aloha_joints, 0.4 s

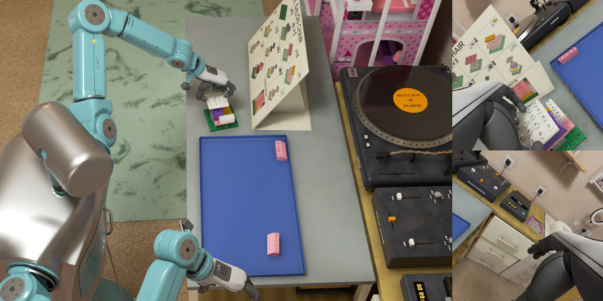R joints 118 37 -73 112 -106 99 -109, 532 -131 250, 0 0 -100, 100 0 0, 96, tips 15 -12 123, 21 106 124, 4 106 125. L joints 42 131 -60 116 97 -20 28, 366 588 99, 0 0 -100, -92 -40 0, 36, tips 15 -11 112, 15 -80 114, 6 -44 68. Torso joints 180. Base. Camera 614 -725 1500, -10 62 -78, 98 18 2
[0.727, 2.284, -1.046, 2.026, 1.690, -0.343, 0.484, 0.37, 0.015, -0.011, 0.112, 0.015, -0.080, 0.114, 0.006, -0.044, 0.068, 2.063, 0.640, -1.275, 1.953, -1.856, 1.729, -1.899, 1.00, 0.015, -0.012, 0.123, 0.021, 0.106, 0.124, 0.004, 0.106, 0.125, 0.180, 0.000, 0.000, 0.000]

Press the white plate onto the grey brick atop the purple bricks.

[0.757, 2.294, -1.031, 2.023, 1.746, -0.392, 0.431, 0.40, 0.015, -0.011, 0.114, 0.015, -0.085, 0.116, 0.006, -0.044, 0.070, 2.063, 0.640, -1.275, 1.954, -1.855, 1.729, -1.899, 1.00, 0.015, -0.012, 0.123, 0.021, 0.106, 0.124, 0.004, 0.106, 0.125, 0.180, 0.000, 0.000, 0.000]
